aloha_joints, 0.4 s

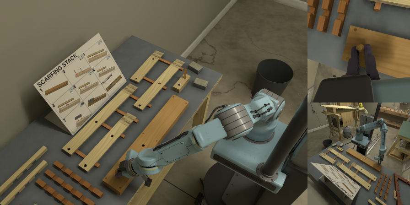R joints -84 52 -33 93 -20 10 58, 433 554 84, 61 28 -74, 43 -90 1, 10. Torso joints 530. Base. Camera 27 914 1167, 35 -53 -77, -83 -55 0
[-1.464, 0.907, -0.583, 1.619, -0.342, 0.168, 1.009, 0.14, 0.530, 0.000, 0.000, 0.000]

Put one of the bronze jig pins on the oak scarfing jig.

[-1.465, 0.909, -0.585, 1.618, -0.341, 0.168, 1.009, 0.38, 0.530, 0.000, 0.000, 0.000]
